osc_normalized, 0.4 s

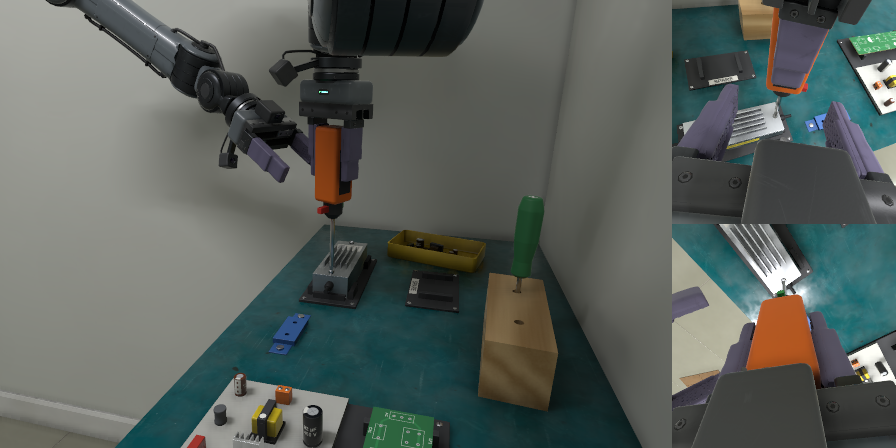R 156 -16 204, 0 1 -100, 34 -94 -1, 46. L 134 46 200, 29 -81 -50, -94 -34 0, 80. Base. Camera -185 -580 326, 50 81 -30, 86 -52 2

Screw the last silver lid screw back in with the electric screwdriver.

[0.004, -0.004, -0.009, 0.000, 0.000, 0.000, 0.23, 0.000, 0.000, 0.000, 0.000, 0.000, 0.000, -0.70, 0.000, 0.000, 0.000]
